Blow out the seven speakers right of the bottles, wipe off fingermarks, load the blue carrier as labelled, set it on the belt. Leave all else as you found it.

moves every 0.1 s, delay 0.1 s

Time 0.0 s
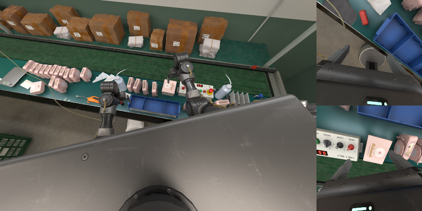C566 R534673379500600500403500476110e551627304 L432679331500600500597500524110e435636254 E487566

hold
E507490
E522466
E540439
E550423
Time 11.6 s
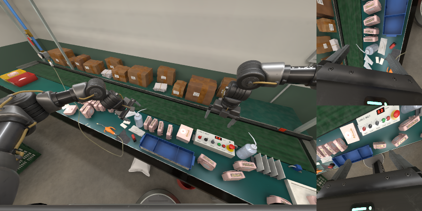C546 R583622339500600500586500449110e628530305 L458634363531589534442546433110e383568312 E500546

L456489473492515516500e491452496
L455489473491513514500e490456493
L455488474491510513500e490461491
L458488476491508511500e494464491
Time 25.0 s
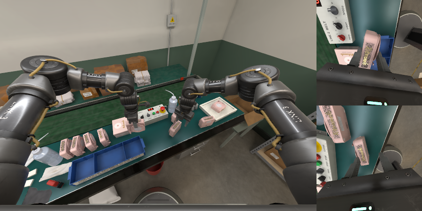C546 R538652356500600499578499437056e584553329 L464637344500600500516500401041e412543325 E500546

R486511506 L497499499
R494505502
hold
hold
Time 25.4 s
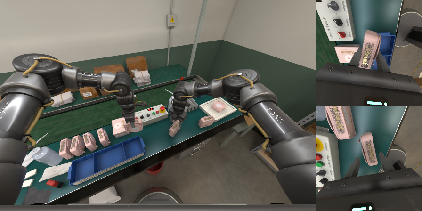C546 R531657359500600500577500436056e575557330 L462637344500600500516500401041e410542325 E500546

hold
hold
R500506500
R500512500500499500500
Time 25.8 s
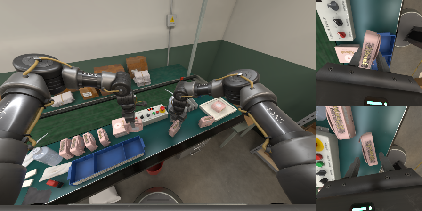C546 R531657359500600500577500436056e575557330 L462637344500600500516500401041e410542325 E500546

R501517499
R501518499
R500518499
R500515500
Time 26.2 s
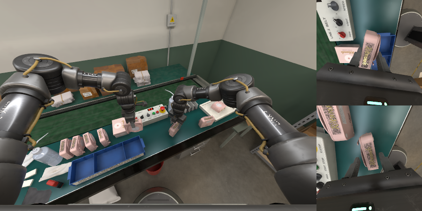C546 R531664359500600500577500436056e574561330 L462637344500600500516500401041e410542325 E500546

R500509500
hold
hold
R500499499500500500494
hold
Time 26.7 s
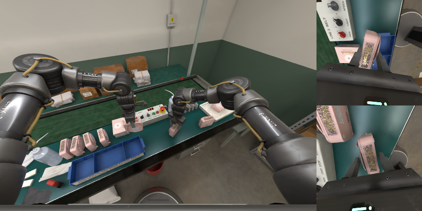C546 R531667359500600500577500436056e573564330 L462637344500600500516500401041e410542325 E500546

R500500500
R500500500500500500494
hold
R500500500500500500494
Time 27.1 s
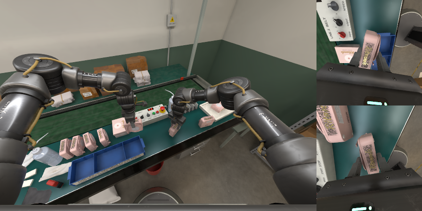C546 R531667359500600500577500436044e573564330 L462637344500600500516500401041e410542325 E500546

hold
R500500500500500500494
hold
hold
hold
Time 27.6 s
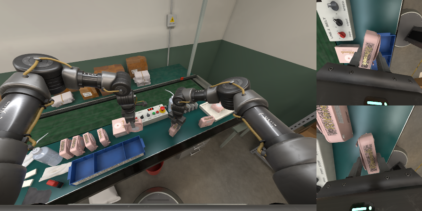C546 R531667359500600499577499436041e572564330 L462637344500600500516500401041e410542325 E500546

hold
R500495500
R500488500
R500477500
R500467499
R500458499
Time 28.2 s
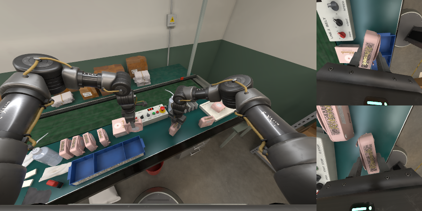C546 R531663359500600500577500436041e574561330 L462637344500600500516500401041e410542325 E500546

R500452500e507464500
R500454500
R500461500
R500473500 L500499500
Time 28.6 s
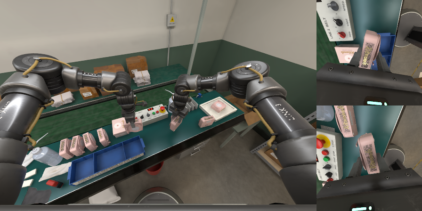C546 R531645359500600500577500436041e577548330 L462637344500600500516500401041e410542325 E500546

R500483499
R500492500
R500497500
hold
